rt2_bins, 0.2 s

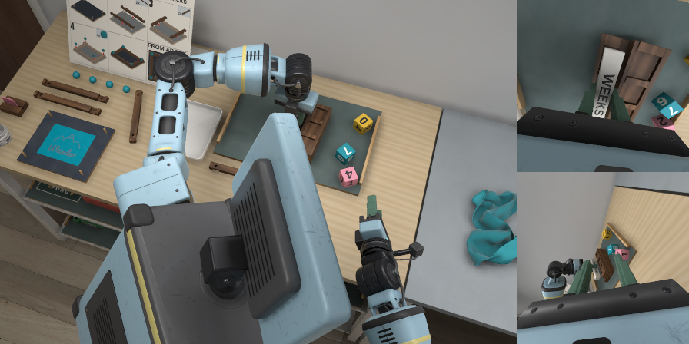R 528 111 184, 45 83 -34, 23 -47 -85, 42. L 478 480 81, 0 0 -100, 72 -69 0, 25. Base. Camera 112 -260 1295, 15 45 -88, 94 -35 -2

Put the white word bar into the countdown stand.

0 128 128 128 128 128 128 158 129 129 122 128 128 128 255 128 128 128
